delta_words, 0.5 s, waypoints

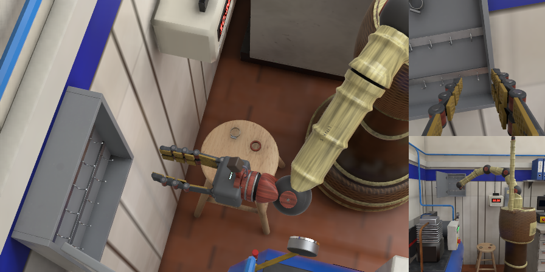R -158 1252 423, -95 12 29, 30 11 95, 47. Camera 2594, -6 93 36, 100 6 0

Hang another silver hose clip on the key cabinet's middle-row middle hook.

R right 36 down 130 away 73 tipnear 6 cw 7 tipright 8
